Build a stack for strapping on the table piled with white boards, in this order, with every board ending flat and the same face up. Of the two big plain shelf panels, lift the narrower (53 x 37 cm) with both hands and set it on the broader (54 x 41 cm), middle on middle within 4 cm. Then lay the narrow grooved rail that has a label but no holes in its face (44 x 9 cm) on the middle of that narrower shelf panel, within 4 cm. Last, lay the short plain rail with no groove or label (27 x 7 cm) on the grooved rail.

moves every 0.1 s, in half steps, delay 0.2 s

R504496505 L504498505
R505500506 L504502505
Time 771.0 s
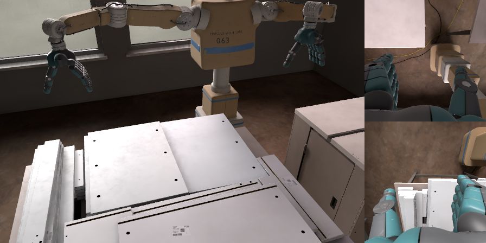C533 R369653564500600501596499529156t500404681i543593684m514593684r486593684l457593684e422587627 L662653633501600501404501472156t500597680i543407683m514407683r486407683l457407683e710606697

R505514506e500518500 L504516505e500522497
R502530506e502536499 L502532506e502532499
R504546505e500550497 L502544506e500548497
R504546505e499546498 L502548503e499558496
R504544505e500542500 L504546505e500552497
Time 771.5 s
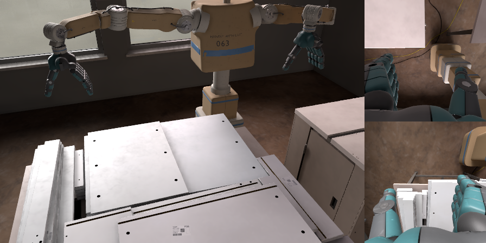C533 R369660564501600501596499528156t500404681i543593684m514593684r486593684l457593684e422593627 L662659633501600501404501472156t500597680i543407683m514407683r486407683l457407683e710612697

R504536505e500540497 L502540506e500540497
R504534505e500538497 L504536505e502534499
R505536506e502538499 L504536505e502532499
R504534505e502536499 L504534505e501524502
R504522505e503528498 L504526505e501506504
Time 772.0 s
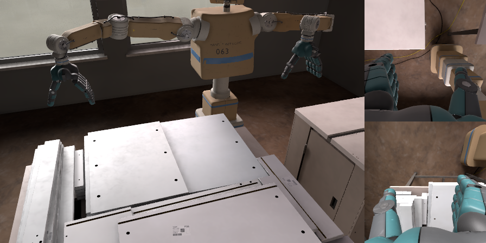C533 R369672564501600501596499528156t500404681i543593684m514593684r486593684l457593684e422603627 L662671632501600501404501472156t500597680i543407683m514407683r486407683l457407683e710621698

R502508506e503516498 L502512506e500492503
L502500506
hold
hold
hold
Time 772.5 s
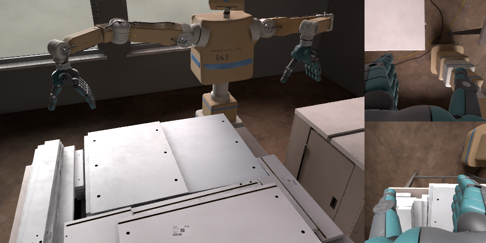C533 R369675564501600501596499528156t500404681i543593684m514593684r486593684l457593684e423607626 L662675633501600501404501472156t500597680i543407683m514407683r486407683l457407683e710620698

R506498495497490502500t500502500i500498500m500498500r500498500l500498500
R507498482492478503500t500507500i500493500m500493500r500493500l500493500
R506496472491470505500t500511500i500488500m500488500r500488500l500488500
R505496468489466506500t500511500i500489500m500489500r500489500l500489500
R506496465491464507500t500510499i500489500m500489500r500489500l500489500
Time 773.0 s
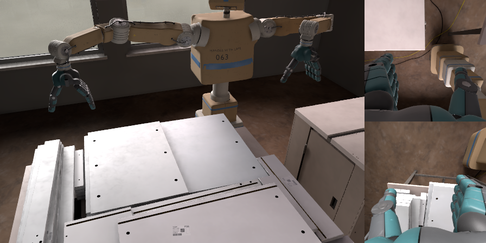C533 R370675560499600497591502542151t500410681i543586684m514586684r486586684l457586684e423607626 L662675633501600501404501472156t500597680i543407683m514407683r486407683l457407683e710620699

R506496465491464507500t500509499i500489500m500489500r500489500l500489500
R507496464488464507500t500509499i500490499m500490499r500490499l500490499
R507496464489466509500t500510499i500490499m500490499r500490499l500490499
R509496465489466509500t500511500i500489500m500489500r500489500l500489500
R509498463489466509500t500511500i500495500m500495500r500495500l500495500
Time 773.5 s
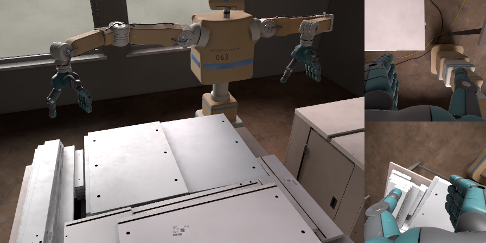C533 R371675549495599487572513569120t500424681i543569683m514569683r486569683l457569683e423610625 L662675632501600501404501472156t500597680i543407683m514407683r486407683l457407683e710620699

R509496463490464510500t500510500i500495500m500495500r500495500l500495500
R511496461490464510500t500504500i500496500m500496500r500496500l500496500
R513496462489466511500t500504500
R513496462489466511500t500505500
R513496462490466513500t500502500
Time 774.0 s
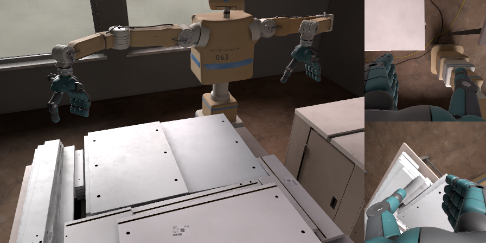C533 R373676537493597476544525587102t500434681i543561684m514561684r486561684l457561684e423614623 L662675632501600501404501472156t500597680i543407683m514407683r486407683l457407683e710620699

R514498459490466513500t500504500i500498500m500498500r500498500l500498500
R515498458490466513500t500500499i500499500m500499500r500499500l500499500
R517496457490466513500t500500499i500501500m500501500r500501500l500501500
R520496457491468515500t500499500i500501500m500501500r500501500l500501500
R520496457491468515500
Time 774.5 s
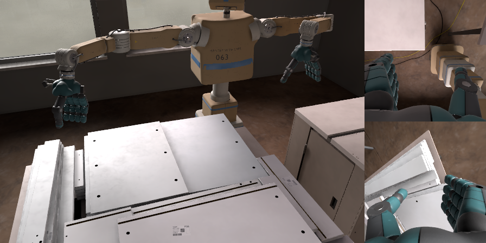C533 R376676525491593465510536593097t500437680i543560684m514560684r486560684l457560684e424619619 L662675632501600501404501472156t500597680i543407683m514407683r486407683l457407683e710620699

R521498456489468516500
R523498454491468517500
R524498456491468517500
R526498455491468517500
R527500454490468520500
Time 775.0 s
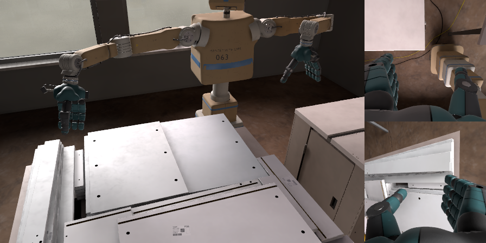C533 R382676511490589455476542588099t500436680i543560684m514560684r486560684l457560684e426625615 L662675632501600501404501472156t500597680i543407683m514407683r486407683l457407683e710620699

R528500451490470520500
R530500451490470520500
R532500450490470520500
R535502450492470522500
R536504452493472523500
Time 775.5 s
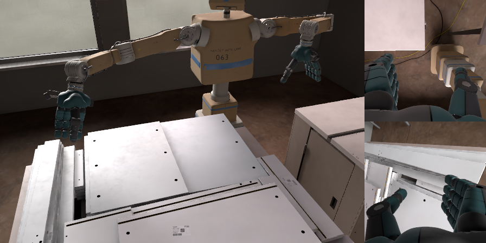C533 R389678497489583445444541572099t500436680i543560684m514560684r486560684l457560684e429631609 L662675632501600501404501472156t500597680i543407683m514407683r486407683l457407683e710619699

R537506453491472525500
R536508455491472525500
R536512455493474523500
R540518454494474525500
R544532453492474526500
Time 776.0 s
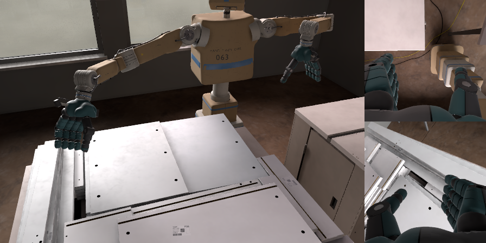C533 R398681483487577437419529552099t500436680i543560684m514560684r486560684l457560684e434638603 L662675632501600501404501472156t500597680i543407683m514407683r486407683l457407683e710619699

R544544453491476525500
R541550461492480519500
R535548470491484515500
R521528484493492508500
hold
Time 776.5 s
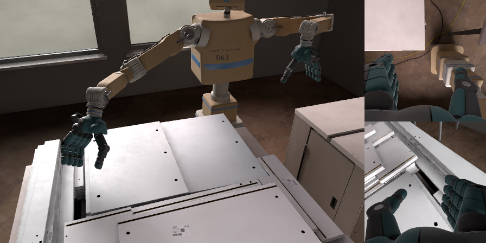C533 R409693471487570429406514531099t500436680i543560684m514560684r486560684l457560684e442649597 L662675632501600501404501472156t500597680i543407683m514407683r486407683l457407683e710619699

R501494504500500500500
hold
hold
hold
hold
R502492506
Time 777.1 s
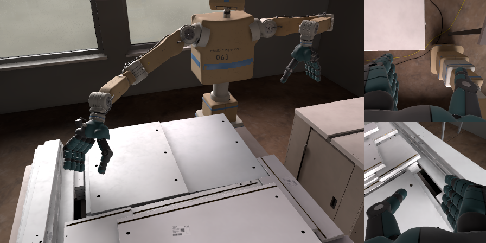C533 R410694470487569429406514530099t500436680i543560684m514560684r486560684l457560684e443650597 L662675632501600501404501472156t500597680i543407683m514407683r486407683l457407683e710619699

R503490508
hold
hold
hold
hold
R501496504
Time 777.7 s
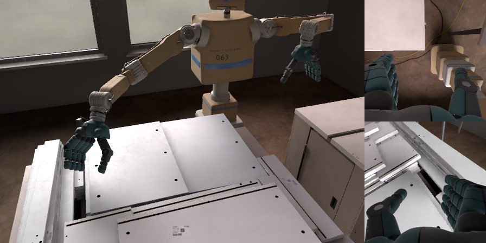C533 R410694470487569429406514530099t500436680i543560684m514560684r486560684l457560684e442650597 L662675632501600501404501472156t500597680i543407683m514407683r486407683l457407683e710619699

R501500504
R502506503
R504508502
R504506502
R502506503
R502506503
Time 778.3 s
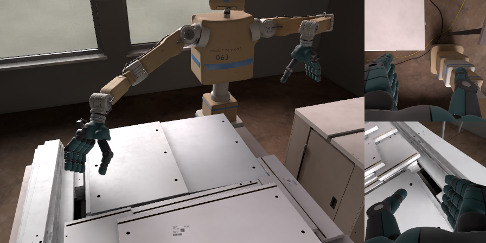C533 R410696470487569429406514530099t500436680i543560684m514560684r486560684l457560684e443651597 L662675632501600501404501472156t500597680i543407683m514407683r486407683l457407683e710619699

R502506503
R502504503
R504506505
R505506504
R504508502
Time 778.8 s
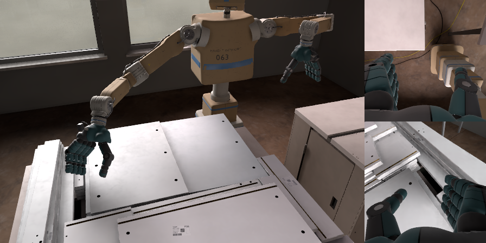C533 R411699470487569429406514530099t500436680i543560684m514560684r486560684l457560684e444652597 L662675632501600501404501472156t500597680i543407683m514407683r486407683l457407683e710619699

R502506503
R502506503
R504506502
R504506502
R502506503
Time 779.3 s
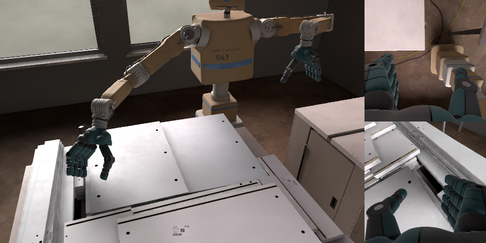C533 R411703470487569429406514530099t500436680i543560684m514560684r486560684l457560684e445653596 L662675632501600501404501472156t500597680i543407683m514407683r486407683l457407683e710619699

R502496503
R501494504
hold
hold
hold
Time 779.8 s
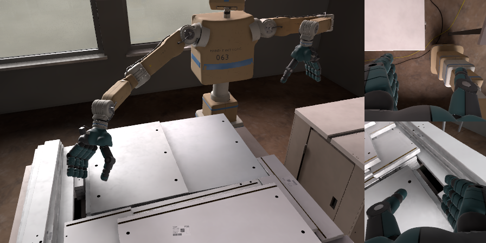C533 R411703470487569429406514530099t500436680i543560684m514560684r486560684l457560684e445654596 L662675632501600501404501472156t500597680i543407683m514407683r486407683l457407683e710619699

hold
R505492504
R509488505
R516488508
R523490513499498498500
R535494519502496499500
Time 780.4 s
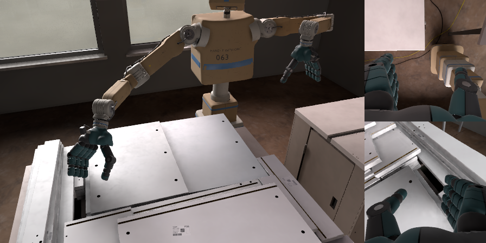C533 R413702470487569429406514530099t500436680i543560684m514560684r486560684l457560684e444654598 L662675632501600501404501472156t500597680i543407683m514407683r486407683l457407683e710619699

R544496524503496498500
R562500531506496495500i500498500m500498500r500498500l500498500
R577502537508498494500l500496500
R583502539508498491500l500494500
R581504539508498491500
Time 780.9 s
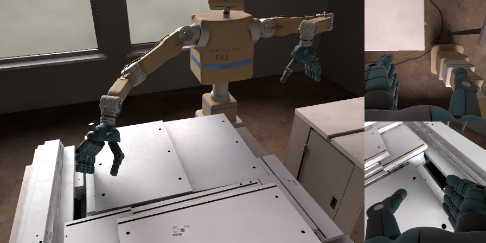C533 R423701476489571430404511526103t500436680i543564683m514564683r486564683l457564683e439656605 L662675632501600501404501472156t500597680i543407683m514407683r486407683l457407683e710619699

R573504539508498491500l500494500
R572504538508496491500l500494500
R572504538508496491500
R576504540508496491500l500493500
R576504540509498493500
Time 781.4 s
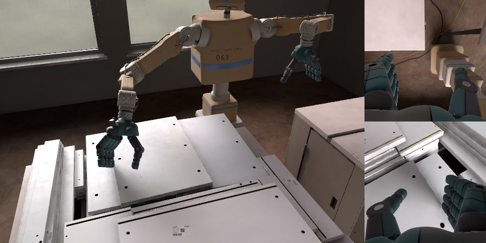C533 R442701485494575434403512522101t500436680i543563683m514563683r486563683l457563683e436658611 L662675632501600501404501472156t500597680i543407683m514407683r486407683l457407683e710620698

R575504538509498493500l500492500
R570504534508498491500
R559504530507498489500
R536504520l500491500
hold
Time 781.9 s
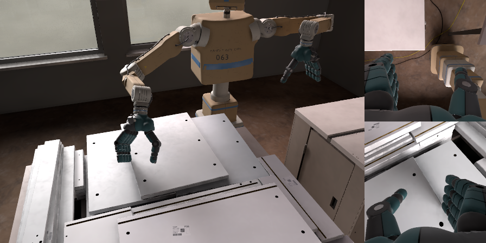C533 R458702494498579439402511519101t500436680i543562683m514562683r486562683l457562683e436660613 L662675633501600501404501472156t500597680i543407683m514407683r486407683l457407683e710620699

hold
Rl500491500
Rl500491500
hold
Rl500491500
